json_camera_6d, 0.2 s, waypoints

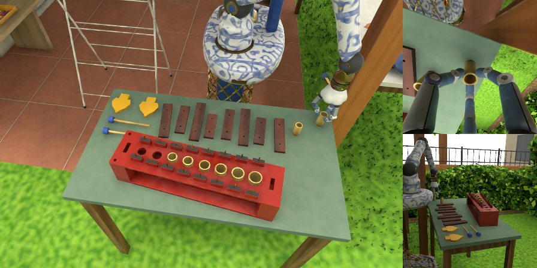R 482 -79 1115, 0 61 79, 94 28 -21, 25, tips 0 -19 146, 17 10 146, -18 11 146. Base. Camera 901, 0 -61 -79
{"arm": {"position": [0.482, -0.079, 1.115], "rotation": [0.354, -0.742, 0.570, 0.935, 0.282, -0.214], "gripper": 0.025, "thumb": [0.000, -0.019, 0.146], "index": [0.017, 0.010, 0.146], "middle": [-0.018, 0.011, 0.146]}, "base": [0.000, 0.000, 0.000]}

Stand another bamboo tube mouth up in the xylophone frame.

{"arm": {"position": [0.481, -0.085, 1.108], "rotation": [0.353, -0.741, 0.572, 0.936, 0.281, -0.213], "gripper": 0.010, "thumb": [0.000, -0.010, 0.143], "index": [0.005, 0.003, 0.141], "middle": [-0.006, 0.004, 0.141]}, "base": [0.000, 0.000, 0.000]}
